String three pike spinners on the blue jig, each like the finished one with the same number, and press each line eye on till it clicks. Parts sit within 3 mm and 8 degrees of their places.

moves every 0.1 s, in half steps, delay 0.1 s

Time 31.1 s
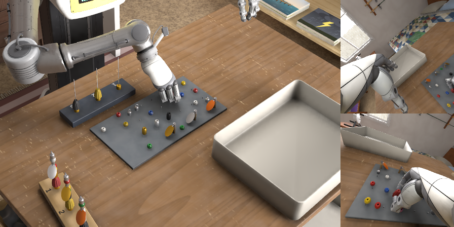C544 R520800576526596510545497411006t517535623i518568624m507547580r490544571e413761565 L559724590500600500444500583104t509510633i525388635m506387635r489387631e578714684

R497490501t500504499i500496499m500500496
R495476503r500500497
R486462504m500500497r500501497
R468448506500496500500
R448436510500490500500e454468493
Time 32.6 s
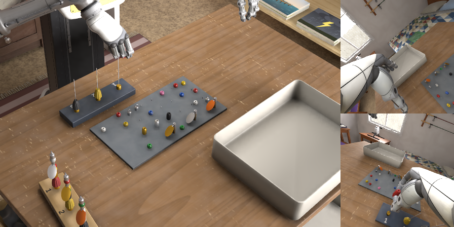C544 R480763582523596516566497425005t517536622i518567624m507547574r490545566e372740568 L559724590500600500444500583104t509510633i525388635m506387635r489387631e578714684

R486510504
hold
R499504502
hold
hold
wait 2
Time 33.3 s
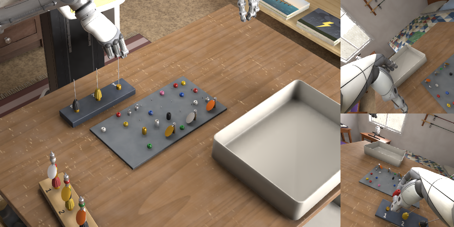C544 R478764583522596517566498425005t517536622i518567624m507547574r490545566e369741568 L559724590500600500444500583104t509510633i525388635m506387635r489387631e578714684

hold
hold
R501502504t500503499i501496498m500501499
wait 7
R499504504
R499506504
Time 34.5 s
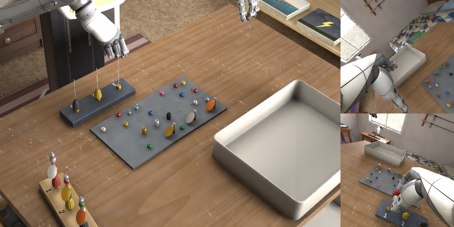C544 R478764583522596517566498425006t517536622i519567624m507548573r490545566e369741568 L559724590500600500444500583104t509510633i525388635m506387635r489387631e578714684

R499508502
R499510502
R499510504
hold
hold
